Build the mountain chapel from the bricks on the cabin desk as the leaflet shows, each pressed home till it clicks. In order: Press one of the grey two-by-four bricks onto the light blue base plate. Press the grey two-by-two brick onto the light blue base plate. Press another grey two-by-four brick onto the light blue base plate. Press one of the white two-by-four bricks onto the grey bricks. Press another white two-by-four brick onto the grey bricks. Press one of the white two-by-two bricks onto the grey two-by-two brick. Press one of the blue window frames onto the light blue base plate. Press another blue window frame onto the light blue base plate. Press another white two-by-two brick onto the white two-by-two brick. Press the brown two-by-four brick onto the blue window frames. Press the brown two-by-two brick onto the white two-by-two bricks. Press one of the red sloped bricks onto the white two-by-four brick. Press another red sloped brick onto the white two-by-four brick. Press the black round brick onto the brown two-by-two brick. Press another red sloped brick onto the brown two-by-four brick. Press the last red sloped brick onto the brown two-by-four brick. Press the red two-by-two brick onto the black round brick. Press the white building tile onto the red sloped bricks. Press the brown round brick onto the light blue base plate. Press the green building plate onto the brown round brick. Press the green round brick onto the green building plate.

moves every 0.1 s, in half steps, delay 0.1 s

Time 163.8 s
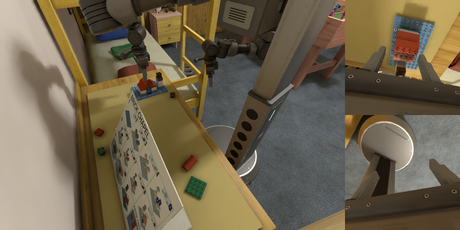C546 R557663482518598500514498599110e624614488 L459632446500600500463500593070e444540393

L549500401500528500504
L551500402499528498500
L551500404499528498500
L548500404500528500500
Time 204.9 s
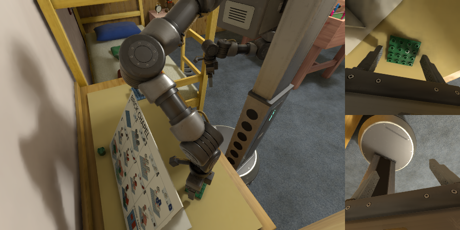C546 R557663482518598500514497599110e624614489 L518661314500600500547500588082e479552342

hold
hold
hold
L500500500500500500460
L500500500500500500460
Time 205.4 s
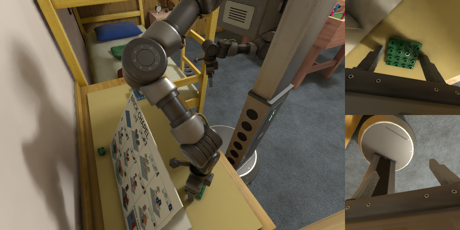C546 R557663482518598500514497599110e624614489 L518663314500600500547500588082e480554343

L500500500500500500460
L500500500500500500460
L500500500500500500490
L500500500500500500490
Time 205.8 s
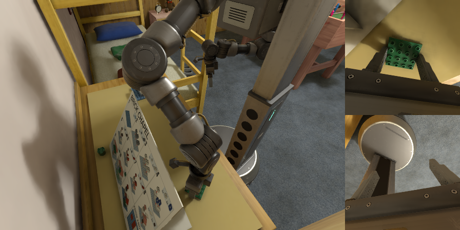C546 R557663482518598500514497599110e624614489 L518663314500600500547500588063e480554343

L497490507500500500490
L492474517500502500500
L480466538500504500500
L466466567500508500500
L456470588500510500500
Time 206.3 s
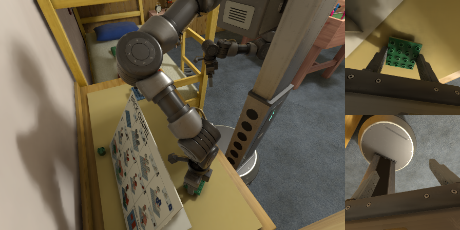C546 R557663482518598500514497599110e624614489 L515658319500600500548501588063e474546344

L452470593502512499500
L452472596502512499500
L452472593500512500500
L452472596500512500500
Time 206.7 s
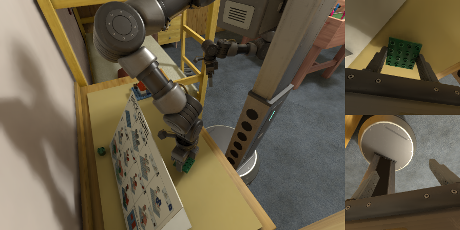C546 R557663482518598500514497599110e624614489 L505652339500600500556500583063e466532348

L452470596502512499500
L450470597502512499500
L452472593500512500500
L452472596500510500500
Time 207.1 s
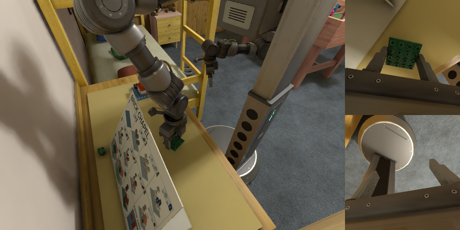C546 R557663482518598500514497599110e624614489 L495646359500600500563500578063e463520351

L454472595500510500500
L452472596500512500500
L452476596499512498500
L452480596499512498500
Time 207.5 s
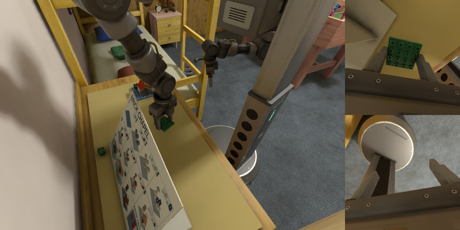C546 R557663482518598500514497599110e624614489 L485640379499600500569500573063e462516352

L451484594500512500500
L450488597500512500500
L450494597499512498500
L450498597499512498500
